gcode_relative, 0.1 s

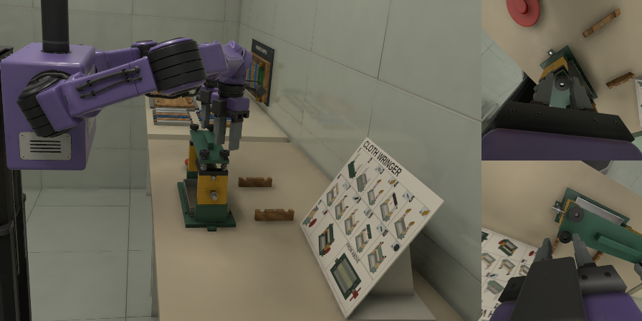R 468 -71 233, 0 -1 -100, -54 84 0, 43. L 466 186 206, 0 0 -100, 71 -70 0, 35. Base. Camera 235 -1285 605, 21 92 -32, 98 -19 8

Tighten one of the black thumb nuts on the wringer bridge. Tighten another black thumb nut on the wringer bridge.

T1 G91 G1 X0.7 Y-0.3 Z-4.5 A0.0 B0.2 C10.7 S43.2
T2 G91 G1 X0.0 Y0.2 Z-0.4 A0.0 B0.0 C11.3 S34.6
